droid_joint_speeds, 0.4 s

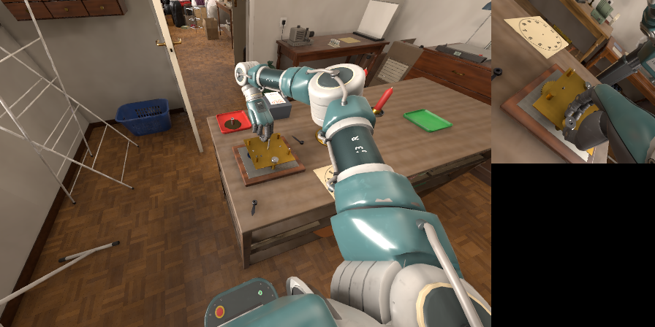R joints 100 28 -117 50 -61 115 13, 571 -264 931, -1 0 -100, -100 -9 1, 16, tips 15 29 124, 24 59 126, 6 62 125, -10 42 56, -22 42 51. Torso joints 640. Base. Head -20 50. Camera 127 -31 1356, 60 -22 -77, -34 -94 0

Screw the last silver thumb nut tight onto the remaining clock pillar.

[-0.02, 0.41, 0.14, 0.10, 0.70, -0.57, 1.71, 0.98, 0.000, 0.000, 0.000, 0.000, 0.000, 0.000, 0.000, 0.000, 0.000, 0.000, 0.000, 0.000, 0.000, 0.000, 0.000, 0.000, 0.000, 0.000, 0.000, 0.00, 0.00]
